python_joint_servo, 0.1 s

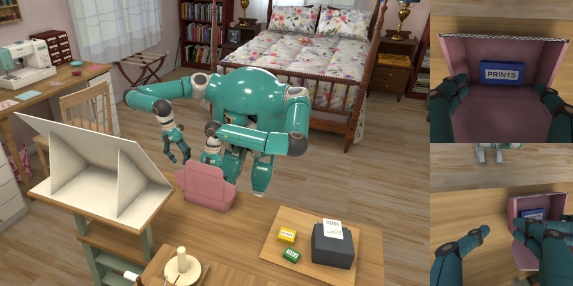R joints 86 71 -46 117 98 -87 -23, 452 -158 138, 1 27 -96, 2 96 27, 37, tips 0 -28 145, 12 26 147, -12 26 147. L joints 103 37 -68 102 75 -93 -5, 487 -7 82, 17 -1 -98, 2 100 0, 109, tips 0 64 145, 12 -62 147, -12 -62 147. Torso joints 403. Base. Camera 1393 394 884, -79 -33 -52, -39 92 1
right.servo_j([1.495, 1.244, -0.811, 2.045, 1.708, -1.510, -0.402])
right.gripper.move(0.037)
right.move_thumb(0.000, -0.028, 0.145)
right.move_index(0.012, 0.026, 0.147)
right.move_middle(-0.012, 0.026, 0.147)
left.servo_j([1.799, 0.640, -1.192, 1.775, 1.309, -1.621, -0.092])
left.gripper.move(0.109)
left.move_thumb(0.000, 0.064, 0.145)
left.move_index(0.012, -0.062, 0.147)
left.move_middle(-0.012, -0.062, 0.147)
torso.move(0.403)
base.move(0.000, 0.000, 0.000)

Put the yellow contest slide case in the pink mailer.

right.servo_j([1.496, 1.243, -0.812, 2.045, 1.708, -1.511, -0.401])
right.move_index(0.012, 0.026, 0.146)
left.servo_j([1.789, 0.676, -1.183, 1.818, 1.319, -1.630, -0.087])
left.gripper.move(0.091)
left.move_thumb(0.000, 0.053, 0.145)
left.move_index(0.012, -0.052, 0.147)
left.move_middle(-0.012, -0.052, 0.147)
